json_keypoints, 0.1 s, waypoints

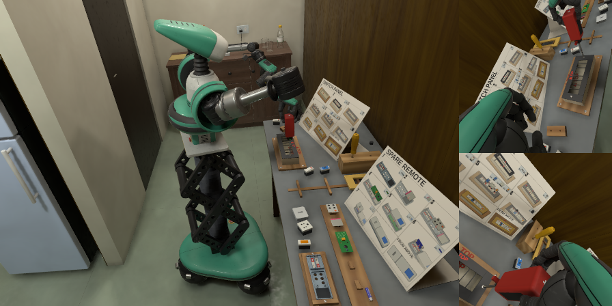R 376 -110 260, -6 -23 -97, 96 -27 0, 36, tips 17 18 124, 22 69 125, 7 69 125, -10 43 55, -22 42 51. L 411 254 288, -1 0 -100, -58 82 1, 7, tips 17 -31 106, 18 -63 108, 7 -43 74, -10 -40 66, -21 -39 60. Base. Camera -162 -1321 993, 16 81 -56, 96 -26 -10
{"right": {"points": [383.0, -82.2, 376.9, 348.9, -102.1, 260.2, 402.6, -116.9, 260.4], "thumb": [17.2, 18.1, 124.4], "index": [22.5, 69.0, 125.2], "middle": [6.6, 68.6, 125.0], "ring": [-9.9, 43.1, 55.4], "little": [-22.0, 41.7, 50.6]}, "left": {"points": [411.5, 253.4, 408.3, 402.7, 264.6, 288.4, 418.3, 242.5, 288.2], "thumb": [17.5, -31.0, 106.4], "index": [18.1, -62.8, 108.2], "middle": [6.6, -43.5, 73.6], "ring": [-10.0, -40.2, 66.0], "little": [-21.1, -38.9, 59.8]}, "base": [0.0, 0.0, 0.000]}

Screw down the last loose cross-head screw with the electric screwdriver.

{"right": {"points": [382.5, -80.0, 377.8, 355.7, -103.5, 261.5, 394.5, -113.9, 261.5], "thumb": [19.9, 54.1, 112.3], "index": [21.5, 50.0, 119.6], "middle": [5.7, 52.5, 118.5], "ring": [-10.2, 42.5, 55.7], "little": [-21.5, 41.7, 50.9]}, "left": {"points": [411.4, 253.9, 408.5, 402.6, 265.1, 288.5, 418.3, 242.9, 288.4], "index": [18.1, -62.7, 108.1], "middle": [6.6, -43.5, 73.8], "ring": [-10.0, -40.3, 65.5], "little": [-20.8, -38.8, 59.8]}, "base": [0.0, -0.1, 0.000]}
